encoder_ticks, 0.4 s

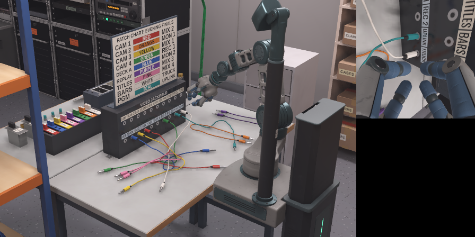R joints 74 -54 7 121 -15 12 31, 580 -242 1006, 67 2 -75, 56 -68 47, 27, tips 0 -23 157, 23 0 158, 0 23 157, -23 0 157. Torso joints 580. Base. Camera -863 1605 2016, 58 -69 -43, -77 -64 0
2890,1432,2128,3424,1880,2185,2400,27,0,-23,157,23,0,158,0,23,157,-23,0,157,580,0,0,2048

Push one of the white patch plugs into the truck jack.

2841,1455,2235,3388,1894,2088,2398,26,0,-24,158,23,0,158,0,22,157,-23,0,158,580,0,0,2048
